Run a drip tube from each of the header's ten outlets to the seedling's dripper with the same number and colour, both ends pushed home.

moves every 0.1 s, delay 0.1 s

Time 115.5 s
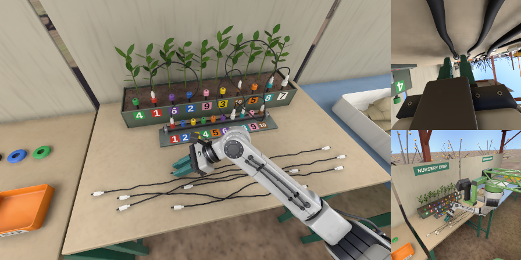C550 R481634309419557486517500401019e584609252 E488550

hold
R500501500
hold
hold
R500501500500500500481
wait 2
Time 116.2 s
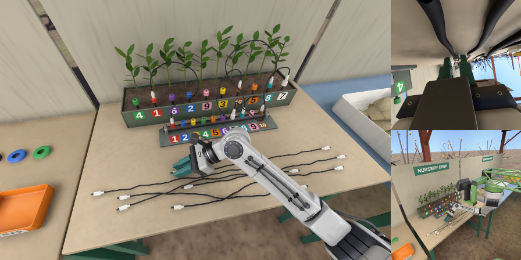C550 R481634309419557486517500401013e584609251 E488550

hold
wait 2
R500498500
R500494500
R501487500502498498500
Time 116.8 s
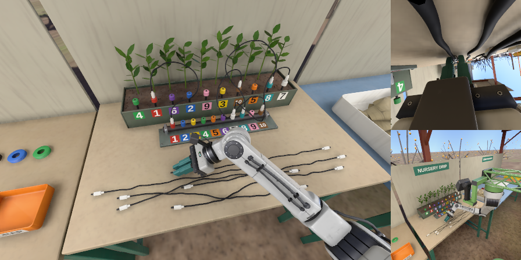C550 R482634309419557486517500401011e584609251 E488550

R502480501505496497500
R504476503507494495500
R506474504510491493500e510478525
R507475505512489492500e511474528
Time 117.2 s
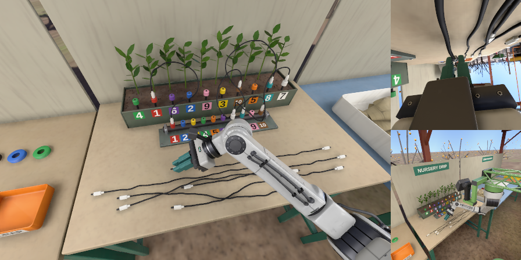C550 R483626310423563486523507403011e587603259 E488550

R507475505513489491500
R507475506513489491500
R508475506513489491500
R508475506512488491500
